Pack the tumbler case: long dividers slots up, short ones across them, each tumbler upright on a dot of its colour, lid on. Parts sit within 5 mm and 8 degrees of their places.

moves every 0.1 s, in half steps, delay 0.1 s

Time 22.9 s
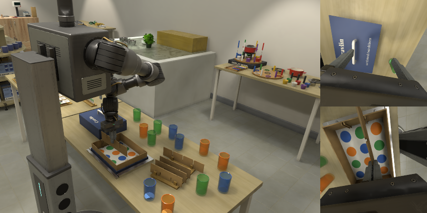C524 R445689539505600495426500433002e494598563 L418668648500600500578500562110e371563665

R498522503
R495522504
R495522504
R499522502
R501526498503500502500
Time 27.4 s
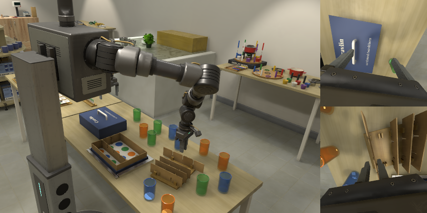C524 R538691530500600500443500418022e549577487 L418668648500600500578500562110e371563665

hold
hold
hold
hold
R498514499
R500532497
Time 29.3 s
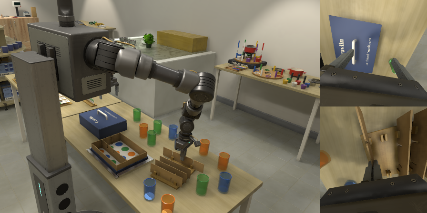C524 R539705529500600500443500418003e546587491 L418668648500600500578500562110e371563665

R497458500
R488428503
R470414507499502502500
R436424515497506500500e508462509
R407448521497508500500e502484534
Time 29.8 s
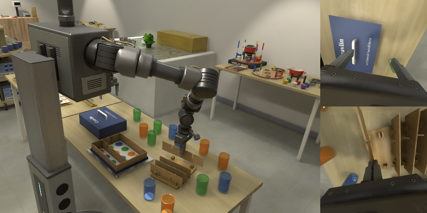C524 R536693530500600501443500418003e548580488 L418668648500600500578500562110e371563665

R388468526497508500500e497500558
R384472528500508500500e491508568
R386476529500508500500e486512582
R384478528500510500500
R384484528499510502500
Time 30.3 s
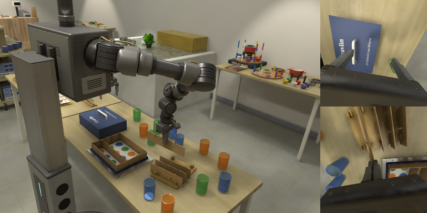C524 R511684536500600500437500422003e547579501 L418668648500600500578500562110e371563665

R382490527499510502500
R384496528499508502500
R381500529500508500500e433530627
R381504529500508500500
R384506528498510499500
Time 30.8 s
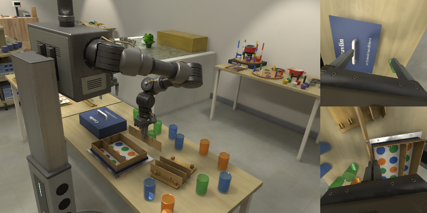C524 R483681543500600500431500427003e536586528 L418668648500600500578500562110e371563665

R391508526498510499500
R400512523497508498500
R434516515495506496500e420518567
R462520507494504495500e441504549
R489516502494502495500e462494531
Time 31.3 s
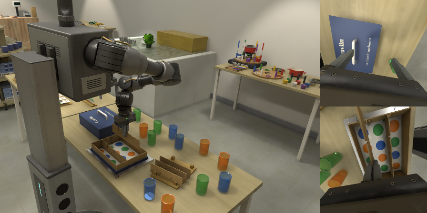C524 R458684550501600498427500432003e514594552 L418668648500600500578500562110e371563665

R496512499495500496500e475490524
Re489494512
hold
hold
hold
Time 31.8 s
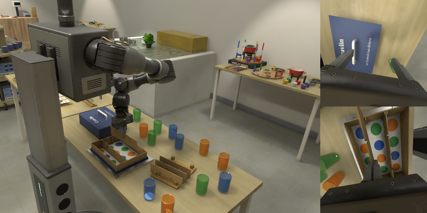C524 R456687550504600495426499432003e509592557 L418668648500600500578500562110e371563665

R500500500
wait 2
R499510502
R499520502501500498500
R500526500
R500524500
R499522502
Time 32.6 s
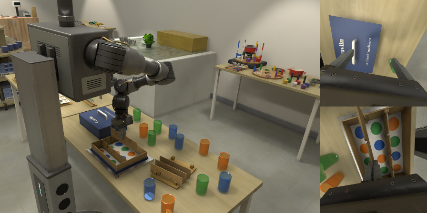C524 R456690550505600495426500432003e508595557 L418668648500600500578500562110e371563665

R495522504
R496522505
R498524503
R499528502503500502500
R500530500505500506500
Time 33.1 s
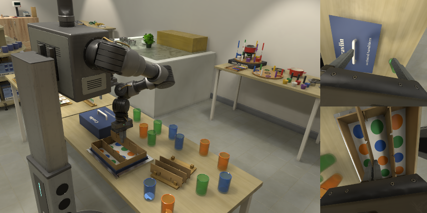C524 R456695550505600495426500432003e508599555 L418668648500600500578500562110e371563665

R500534500507500508500
R499536502506500505500e519534462
R499534502505500504500e509536464
R499530502e503534470
R498524503
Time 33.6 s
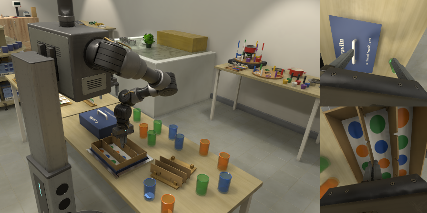C524 R457703550500600500426500432003e512606546 L418668648500600500578500562110e371563665

R498516503500500500519
hold
R497504500
hold
hold
